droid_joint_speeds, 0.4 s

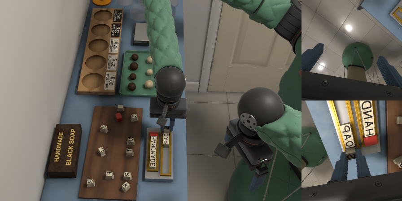R joints 115 35 -111 118 -75 76 10, 651 -61 53, 0 0 -100, 92 -39 0, 17. L joints 125 56 -99 121 -63 98 -115, 595 242 250, 0 0 -100, 0 -100 0, 110. Torso joints 493. Camera 974 611 1038, -24 -61 -76, -93 36 1

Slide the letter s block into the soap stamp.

[-0.03, 0.00, -0.01, 0.01, -0.04, -0.02, 0.01, 1.00, 0.00, 0.00, 0.00, 0.00, 0.00, 0.00, 0.00, 0.00, 0.000]
